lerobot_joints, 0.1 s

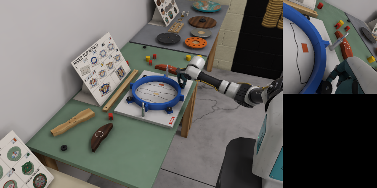R joints 20 46 73 22 -66 36, 479 -624 49, -1 0 -100, 71 -70 -1, 13, tips 12 27 125, 17 64 126, 7 45 69, -10 41 63, -21 40 56. Torso joints 371. Base. Camera 203 648 970, 31 -72 -61, -92 -39 -1
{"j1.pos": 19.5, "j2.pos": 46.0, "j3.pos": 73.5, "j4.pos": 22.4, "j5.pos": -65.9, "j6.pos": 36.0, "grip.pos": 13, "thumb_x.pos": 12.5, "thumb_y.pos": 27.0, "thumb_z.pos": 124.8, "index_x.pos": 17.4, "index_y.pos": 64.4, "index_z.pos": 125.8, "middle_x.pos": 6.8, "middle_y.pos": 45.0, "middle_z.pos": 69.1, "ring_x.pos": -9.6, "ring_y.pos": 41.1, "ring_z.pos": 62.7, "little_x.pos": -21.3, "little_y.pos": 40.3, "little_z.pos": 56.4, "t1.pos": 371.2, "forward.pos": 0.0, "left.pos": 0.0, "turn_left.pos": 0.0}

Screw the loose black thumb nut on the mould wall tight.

{"j1.pos": 19.6, "j2.pos": 45.9, "j3.pos": 73.5, "j4.pos": 22.3, "j5.pos": -66.0, "j6.pos": 36.0, "grip.pos": 0, "thumb_x.pos": 16.5, "thumb_y.pos": 27.0, "thumb_z.pos": 123.8, "index_x.pos": 14.4, "index_y.pos": 65.4, "index_z.pos": 125.8, "middle_x.pos": 6.8, "middle_y.pos": 45.0, "middle_z.pos": 69.2, "ring_x.pos": -9.6, "ring_y.pos": 41.1, "ring_z.pos": 62.9, "little_x.pos": -20.7, "little_y.pos": 40.4, "little_z.pos": 55.5, "t1.pos": 371.2, "forward.pos": 0.1, "left.pos": 0.1, "turn_left.pos": 0.0}
